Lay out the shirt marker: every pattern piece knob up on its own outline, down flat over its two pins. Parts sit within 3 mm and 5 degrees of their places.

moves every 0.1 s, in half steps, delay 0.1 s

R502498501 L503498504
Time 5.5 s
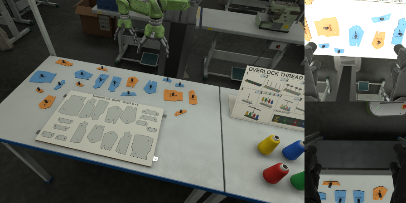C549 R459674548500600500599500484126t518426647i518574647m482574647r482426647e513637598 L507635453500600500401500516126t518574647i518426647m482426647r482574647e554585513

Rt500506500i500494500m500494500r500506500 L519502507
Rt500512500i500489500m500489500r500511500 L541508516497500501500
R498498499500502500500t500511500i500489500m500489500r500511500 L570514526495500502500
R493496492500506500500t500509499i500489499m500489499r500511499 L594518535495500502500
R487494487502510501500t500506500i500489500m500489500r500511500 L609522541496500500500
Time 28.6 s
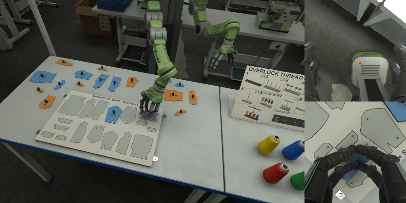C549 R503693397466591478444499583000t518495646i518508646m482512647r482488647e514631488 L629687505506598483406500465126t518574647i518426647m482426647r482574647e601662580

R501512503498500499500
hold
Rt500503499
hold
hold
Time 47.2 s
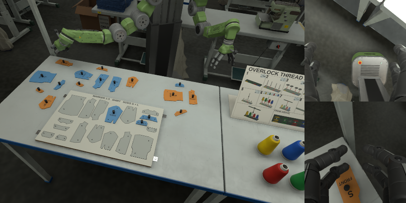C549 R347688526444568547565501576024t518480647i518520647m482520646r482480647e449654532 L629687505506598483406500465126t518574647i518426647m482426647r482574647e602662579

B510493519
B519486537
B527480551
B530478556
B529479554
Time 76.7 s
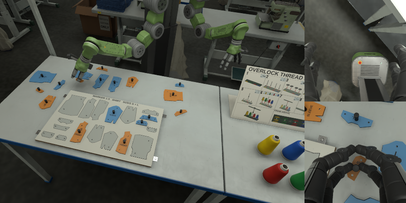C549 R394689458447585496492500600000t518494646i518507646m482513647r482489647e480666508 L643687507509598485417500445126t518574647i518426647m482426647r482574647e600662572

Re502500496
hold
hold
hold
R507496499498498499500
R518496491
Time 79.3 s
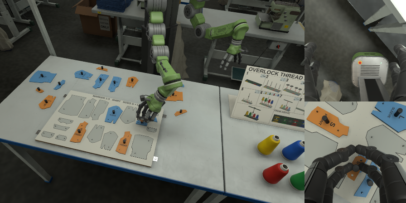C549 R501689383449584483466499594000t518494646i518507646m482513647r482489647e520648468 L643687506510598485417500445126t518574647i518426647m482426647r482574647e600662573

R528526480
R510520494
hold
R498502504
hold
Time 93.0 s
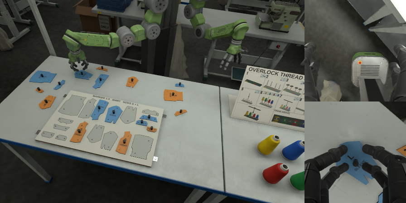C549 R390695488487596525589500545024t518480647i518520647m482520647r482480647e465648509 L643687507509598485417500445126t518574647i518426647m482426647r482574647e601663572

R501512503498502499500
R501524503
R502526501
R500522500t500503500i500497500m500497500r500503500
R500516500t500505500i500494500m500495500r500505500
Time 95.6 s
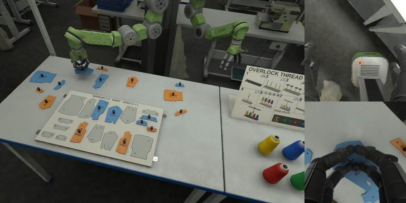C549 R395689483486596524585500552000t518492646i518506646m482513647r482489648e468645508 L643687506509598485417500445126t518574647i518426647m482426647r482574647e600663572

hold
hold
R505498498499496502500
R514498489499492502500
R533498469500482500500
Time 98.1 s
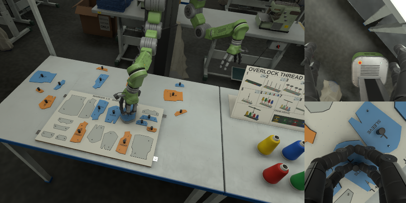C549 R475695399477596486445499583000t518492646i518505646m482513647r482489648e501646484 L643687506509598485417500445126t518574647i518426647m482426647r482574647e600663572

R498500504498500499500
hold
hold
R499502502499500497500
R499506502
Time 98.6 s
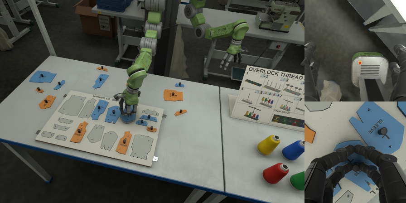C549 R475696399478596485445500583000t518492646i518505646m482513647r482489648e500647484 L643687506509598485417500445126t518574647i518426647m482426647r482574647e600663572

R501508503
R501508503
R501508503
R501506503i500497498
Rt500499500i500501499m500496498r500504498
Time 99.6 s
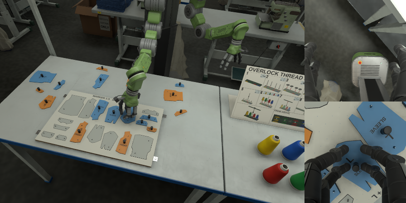C549 R475699399479597485445500583021t518481647i518518647m482519646r482482646e500648484 L643687506509598485417500445126t518574647i518426647m482426647r482574647e600663572

Rm500501500
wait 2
R501486503
R500470504
R494458513500506500500
R483454525500514500500
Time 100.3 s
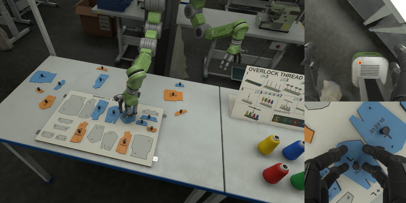C549 R475695400478597485445501584024t518480647i518520647m482520646r482480646e500646485 L643687506509598485417500445126t518574647i518426647m482426647r482574647e600663572

R469464549500530500500
R452480575500546500500
R438492594500560500500
R431496604502566501500
R428498610502570501500
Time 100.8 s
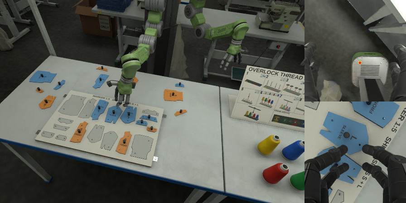C549 R464689415475597492475502597024t518480647i518520647m482520646r482480646e498647492 L643687506509598485417500445126t518574647i518426647m482426647r482574647e600663572

R428500610502570501500
R425500610502570501500
R425500610502570501500
R425500610504570500500
R426500609504570500500
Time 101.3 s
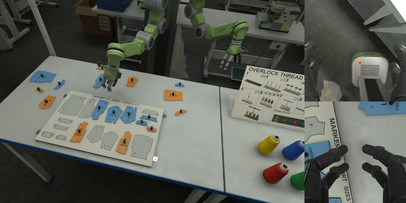C549 R442689448476597510545502589024t518480647i518520647m482520646r482480646e493649507 L643687507509598485417500445126t518574647i518426647m482426647r482574647e600663572

R427504607502568501500
R432508602502564501500
R446516583504552502500
R462524559502538501500
R476524535502522501500
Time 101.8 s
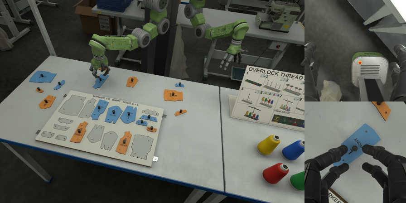C549 R425692473486596523586500551024t518480647i518520647m482520646r482480646e487650512 L643687507509598485417500445126t518574647i518426647m482426647r482574647e600663572

R490520515
hold
R501502503500500500500
hold
R501498503
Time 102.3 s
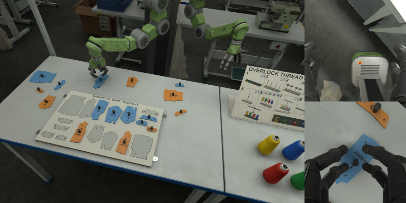C549 R423695476488596524589500546024t518480647i518520647m482520646r482480646e486652512 L643687506509598485417500445126t518574647i518426647m482426647r482574647e600663572

R501500503
R501512503
R501522503
R501524503
R501522503t500503500i500497500m500498500r500502500
R501516503t500505500i500495500m500496500r500505500
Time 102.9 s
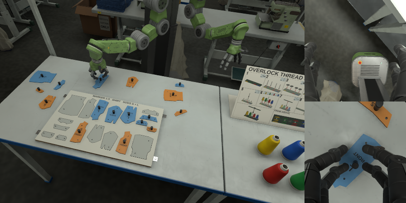C549 R423699476488596524589500546024t518480647i518520647m482520646r482480646e486654512 L643687506509598485417500445126t518574647i518426647m482426647r482574647e600663572

R499508502t500505500m500496500
Rt500505500i500495500m500496500r500505500
R501500503t500505500i500495500m500496500r500505500
Rt500505500i500495500m500496500r500505500
Rt500505500i500495500m500496500r500505500
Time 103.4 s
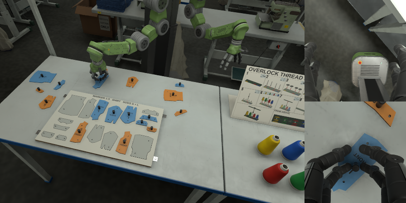C549 R423702476488596524589500546009t518488647i518513647m482515646r482487647e486656512 L643687506509598485417500445126t518574647i518426647m482426647r482574647e600663572

Rt500505500i500495500m500495500r500505500
Rt500505500i500495500m500501500r500499500
Rt500504500i500495500m500501500r500499500
Rt500502499i500497498m500495498r500506498
Rt500506496i500491495m500487495r500513495
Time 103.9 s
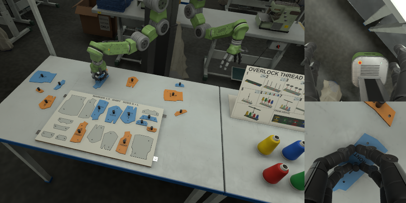C549 R423702476488596524589500546000t518494647i518507646m482513647r482489647e486656512 L643687506509598485417500445126t518574647i518426647m482426647r482574647e600663572

Rt500502498i500496498m500493498r500508498
R501496503r500506498
R501482503t500502499i500497499
R500464500500502500500
R500448496500508500500
R499442493500514500500
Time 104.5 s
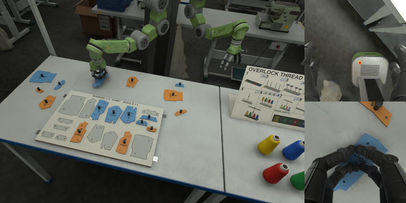C549 R423697475488596524590500545000t518494646i518507646m482513647r482489647e486654512 L643687506509598485417500445126t518574647i518426647m482426647r482574647e600663572

R500456491500516500500
R501474489500516500500
R499488493500510500500
R500496500
hold
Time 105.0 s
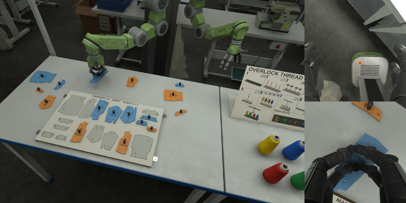C549 R423689473491596526594500534000t518494646i518507646m482513647r482489647e483646509 L643687506509598485417500445126t518574647i518426647m482426647r482574647e600663572

hold
hold
R501498498500504500500
R499498493500512500500
R499498479500530500500
R497498465500548500500
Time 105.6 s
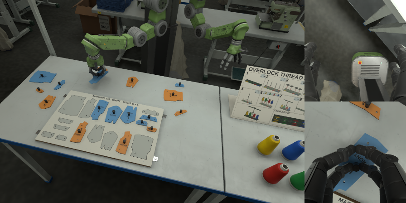C549 R423689471493596527596500527000t518494646i518507646m482513647r482489647e482646508 L643687507509598485417500445126t518574647i518426647m482426647r482574647e600663572

R495498451500564500500
R497498443499576502500
R497498438499580502500
R499498439497582501500
R498496441497582501500
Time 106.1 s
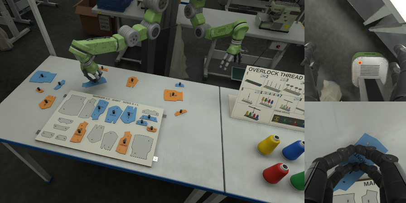C549 R423689454512596526589501454000t518494646i518507646m482513647r482489647e469637493 L643687506509598485417500445126t518574647i518426647m482426647r482574647e600663572

R498496441497582501500
R498496441497582501500
R496498440497582501500
R498498441497584501500
R498498441497584501500
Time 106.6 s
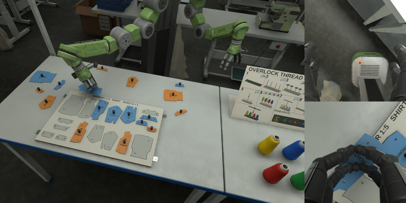C549 R423689436526596510530502405000t518494646i518507646m482513647r482489647e460637485 L643687506509598485417500445126t518574647i518426647m482426647r482574647e600663572

R498498441497582501500
R500498442497582501500
R500498442497582501500
R500498442497582501500
R501500443497582501500
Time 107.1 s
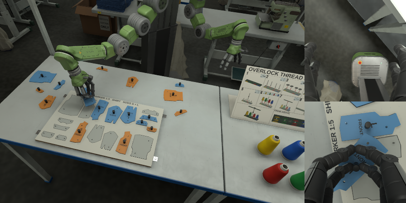C549 R422689419526596489455502411000t518494646i518507646m482513647r482489647e458645480 L643687506509598485417500445126t518574647i518426647m482426647r482574647e600663572

R502506445497576501500
R502518456497560501500
R500526469496544503500
R499526484496526503500
R500520496497510501500
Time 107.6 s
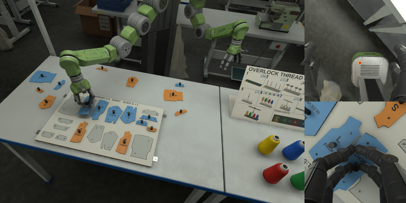C549 R422694407517596478417501444000t518494646i518507646m482513647r482489647e461647479 L643687506509598485417500445126t518574647i518426647m482426647r482574647e600663572

R502510501
hold
hold
hold
R501502503499500502500
R501504503
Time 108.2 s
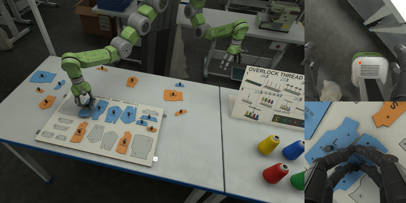C549 R422696407517596477417501445000t518494646i518507646m482513647r482489647e462648479 L643687506509598485417500445126t518574647i518426647m482426647r482574647e600663572

R501506503
R500506504
R500508504
R501506503
R501502503t500498499i500501499m500497498r500502498
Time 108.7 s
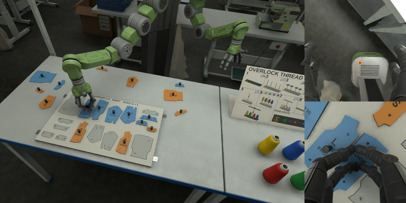C549 R422699407516596477417501445000t518494646i518507646m482513647r482489647e462649480 L643687506509598485417500445126t518574647i518426647m482426647r482574647e600663572

R501500503t500491500i500508500m500502499r500496499
Rt500487501i500512501m500506500r500492500
Rt500489501i500512501m500507500r500491500
Rr500494500
hold
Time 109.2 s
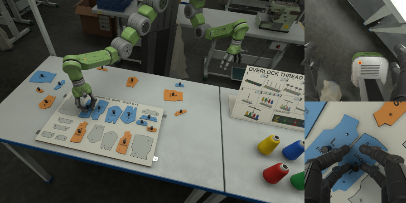C549 R422699407516596477417501445019t518482647i518517647m482518646r482483647e462649480 L643687506509598485417500445126t518574647i518426647m482426647r482574647e600663572

Rm500501500
hold
hold
R501484503
R502470505
R502458514501500503500
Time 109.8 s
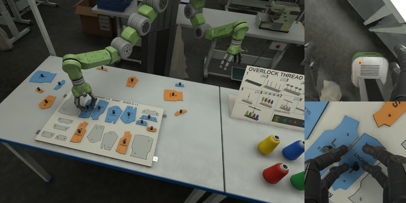C549 R422696407516596477417500445024t518480647i518520647m482520646r482480646e462648480 L643687506509598485417500445126t518574647i518426647m482426647r482574647e600663572

R499454529504500504500
R499466555509500504500
R500480578511500505500
R500494576511502505500
R499498564509502504500
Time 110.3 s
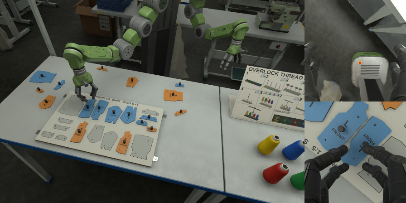C549 R422689422511598483416500445024t518480647i518520647m482520646r482480646e464655486 L643687507509598485417500445126t518574647i518426647m482426647r482574647e600663572

R500500558509500504500
R499502555509500504500
R500502567511500505500
R500500585514500507500
R501500597514500507500
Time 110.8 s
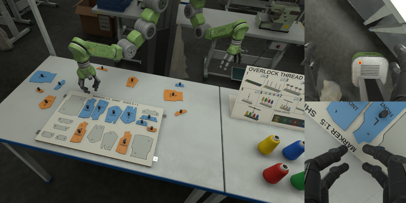C549 R421690440505600492416500446024t518480647i518520647m482520646r482480646e469657495 L643687506510598485417500445126t518574647i518426647m482426647r482574647e600663572

R501500607515500510500
R499500615517502511500
R499500620520502510500
R498500622520502510500
R498498622520502510500
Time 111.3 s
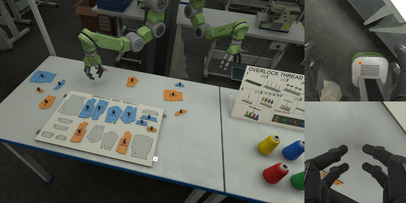C549 R421690471495600506415499447024t518480647i518520647m482520646r482480646e480655511 L643687507510598485417500445126t518574647i518426647m482426647r482574647e600663572

R498498622520500510500
R499500620518500509500
R500506614518502509500
R500516591514502507500
R499524566511502505500
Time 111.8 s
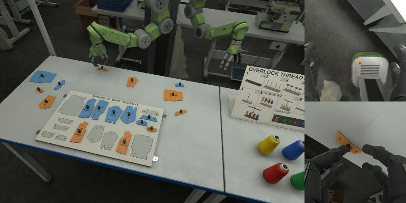C549 R420690499488597519415500447024t518480647i518520647m482520646r482480646e489657521 L643687507509598485417500445126t518574647i518426647m482426647r482574647e600663572

R498526537507500504500
R499520515
R500510504502500501500
hold
hold
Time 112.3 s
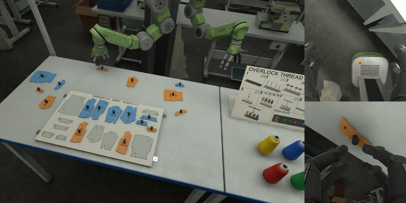C549 R420695506485596523415500448024t518480647i518520647m482520646r482480646e493662525 L643687507509598485417500445126t518574647i518426647m482426647r482574647e600663572

R501500503
R501502503
R499514502
R499524502e502508501
R500526500e505506503
R502524501t500503500i500497500m500498500r500502500
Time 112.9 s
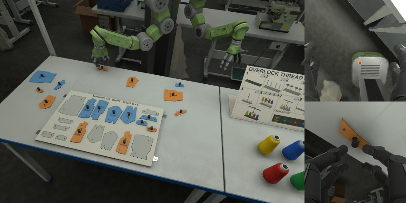C549 R420698506485596523415500448024t518480647i518520647m482520646r482480646e493663525 L643687507509598485417500445126t518574647i518426647m482426647r482574647e600663572

R501516503500500500500t500505500i500495500m500495500r500504500
R501510503t500505500i500495500r500504500
Rt500505500i500495500m500495500r500504500
Rt500505500i500495500m500495500r500504500
Rt500505500i500495500m500495500r500504500
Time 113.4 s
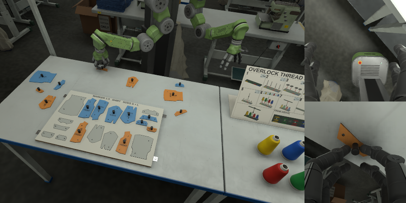C549 R420702506486596524415500448014t518486647i518515647m482516646r482484646e494665525 L643687507509598485417500445126t518574647i518426647m482426647r482574647e600663572

Rt500505500i500494500m500495500r500504500
Rt500500499i500499499m500495500r500505500
R499500502t500499499m500495500
Rm500495500r500505500
Rm500495500r500505500
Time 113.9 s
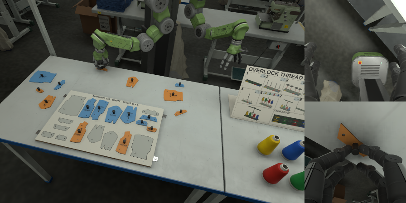C549 R420702506486596524415500448010t518487647i518514647m482508647r482490646e494665525 L643687507509598485417500445126t518574647i518426647m482426647r482574647e600663572

Rr500505500
Rt500503499i500495498m500496498r500504498
R501496503t500508497i500488495m500489494r500511494
R501482503t500513494i500481492m500482490r500517490
R502466501t500514494i500481492m500481490r500518490
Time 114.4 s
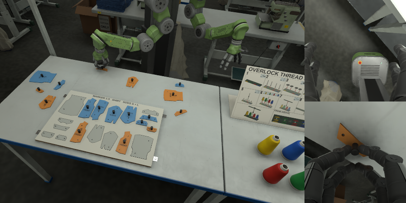C549 R420702506486596524415500448008t518488646i518512646m482505646r482493646e494665525 L643687507509598485417500445126t518574647i518426647m482426647r482574647e600663572

R504450491500494500500
R508442479500486500500
R510454476500482500500
R509474478500482500500e505474498 Le500502500
R505490485
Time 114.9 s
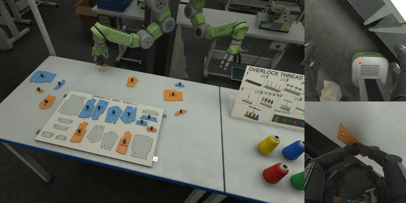C549 R421690502483596522419500441007t518489646i518512646m482505646r482494646e494658524 L643687507509598485417500445126t518574647i518426647m482426647r482574647e600663572

R502498496500496500500
hold
hold
R503498495498496499500
R506498483498488499500
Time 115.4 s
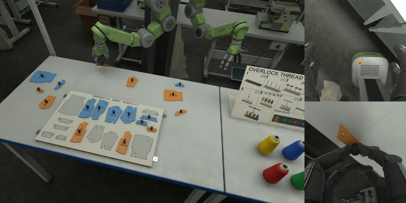C549 R422689500482596522423500436007t518489646i518512646m482505646r482494646e494656524 L643687507509598485417500445126t518574647i518426647m482426647r482574647e601663572

R516498459500472500500
R526498435500454500500
R536498409500438500500
R545500391500428500500
R550500384500422500500
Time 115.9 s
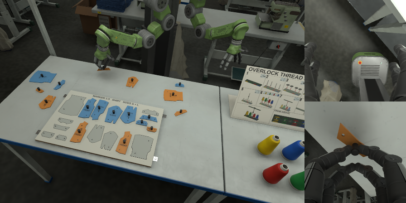C549 R429689482475596513455501411007t518489646i518512646m482505646r482494646e497658521 L643687507509598485417500445126t518574647i518426647m482426647r482574647e601663572

R550498384498422499500
R553498383498422499500
R557498385498424499500
R558498388498424499500
R559498389498426499500
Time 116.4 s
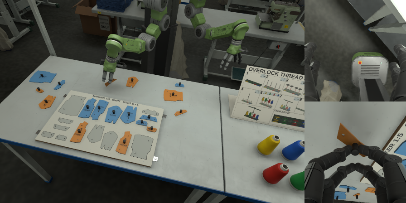C549 R442689452472596496518502402007t518489646i518512646m482505646r482494646e497659515 L643687506509598485417500445126t518574647i518426647m482426647r482574647e601663572

R561498390498426499500
R563496391498426499500
R566496392496426498500
R568498393496426498500
R570498394497424501500
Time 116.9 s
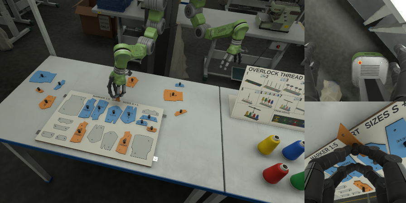C549 R461689418483596479582501442007t518489646i518512646m482505646r482494646e496656497 L643687506509598485417500445126t518574647i518426647m482426647r482574647e600663572

R572496395497424501500
R575496399496426498500
R576496399496426498500
R576496399498426499500
R576494404498428499500
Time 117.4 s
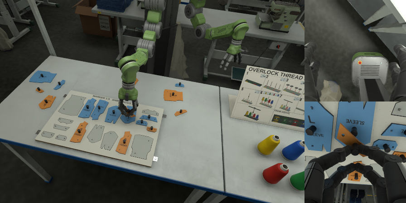C549 R480689392500596473600501503007t518489646i518512646m482505646r482494646e497649482 L643687506509598485417500445126t518574647i518426647m482426647r482574647e600663572

R567494419496436500500
R553496437496448500500
R534496463498466499500
R517494484498484499500
hold
